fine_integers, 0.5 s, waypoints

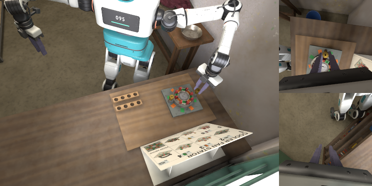R 359 -390 191, 0 0 -100, 28 96 0, 32. L 247 517 103, -1 -1 -100, 60 80 -1, 25. Base. Camera 864 279 900, -51 -9 -85, -29 95 8
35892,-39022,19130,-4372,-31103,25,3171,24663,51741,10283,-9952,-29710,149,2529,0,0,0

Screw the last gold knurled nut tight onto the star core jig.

35857,-39059,19124,-4359,-31078,60,3171,24667,51814,10318,-19920,-24280,119,16,2,6,3
